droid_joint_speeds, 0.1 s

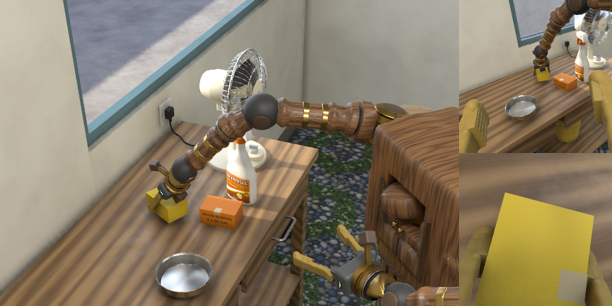R joints 107 19 -18 66 137 22 88, 559 -585 46, 19 -54 -82, -94 -34 0, 79. L joints 143 55 26 130 61 -32 41, 398 92 350, 23 -97 -7, -96 -24 11, 100. Torso joints 381. Camera 892 954 1190, -28 -80 -53, -94 35 -3

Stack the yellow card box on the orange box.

[0.38, 0.02, 0.00, 0.20, -0.07, 0.15, -0.11, 0.42, 0.00, 0.00, 0.00, 0.00, 0.00, 0.00, 0.00, 0.00, 0.000]
